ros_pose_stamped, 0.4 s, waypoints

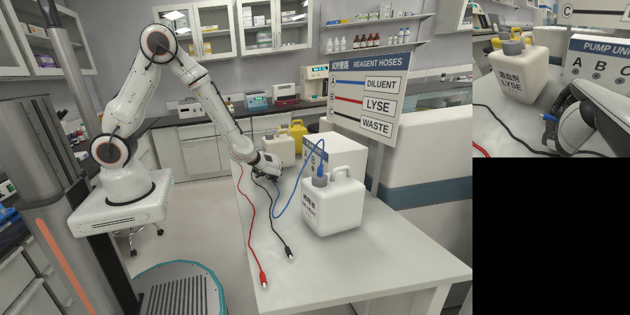R 613 147 14, 0 50 -86, 100 -2 -1, 2, tips 24 49 154, 26 82 157, 9 62 97, -14 58 86, -31 58 78. Base. Camera 370 -725 495, 11 92 -38, 98 -17 -11
pose: {position: {x: 0.6131, y: 0.1475, z: 0.0145}, orientation: {x: -0.691, y: -0.675, z: -0.182, w: 0.186}}
gripper: {position: 0.0019}
thumb: {thumb_x: 0.0244, thumb_y: 0.0485, thumb_z: 0.1543}
index: {index_x: 0.0256, index_y: 0.0816, index_z: 0.1567}
middle: {middle_x: 0.0094, middle_y: 0.0620, middle_z: 0.0972}
ring: {ring_x: -0.0143, ring_y: 0.0584, ring_z: 0.0860}
little: {little_x: -0.0306, little_y: 0.0576, little_z: 0.0778}
base: {forward: 0.0000, left: 0.0000, turn_left: 0.000}

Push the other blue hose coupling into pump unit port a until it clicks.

pose: {position: {x: 0.6160, y: 0.1435, z: 0.0780}, orientation: {x: -0.745, y: -0.616, z: -0.197, w: 0.162}}
gripper: {position: 0.0000}
thumb: {thumb_x: 0.0257, thumb_y: 0.0578, thumb_z: 0.1502}
index: {index_x: 0.0270, index_y: 0.0732, index_z: 0.1521}
middle: {middle_x: 0.0094, middle_y: 0.0620, middle_z: 0.0932}
ring: {ring_x: -0.0143, ring_y: 0.0596, ring_z: 0.0817}
little: {little_x: -0.0306, little_y: 0.0586, little_z: 0.0748}
base: {forward: 0.0001, left: -0.0001, turn_left: 0.000}
